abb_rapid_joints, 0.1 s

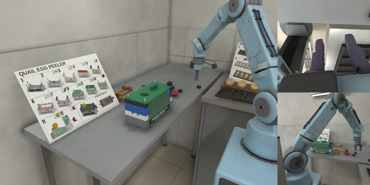R joints 46 34 6 98 -19 55 -68, 450 -352 109, 0 0 -100, 26 -97 0, 34. Torso joints 586. Base. Camera 109 755 474, 52 -77 -38, -83 -56 0
MoveAbsJ [45.8,34.2,5.5,98.3,-19.0,55.4,-68.0], vmax, fine, tool0;
g_MoveTo 34.1;
Set_torso [585.6];
Set_base [0.0,0.0,0.0];

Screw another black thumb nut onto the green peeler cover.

MoveAbsJ [51.0,36.5,9.6,95.6,-22.7,56.3,-84.4], vmax, fine, tool0;
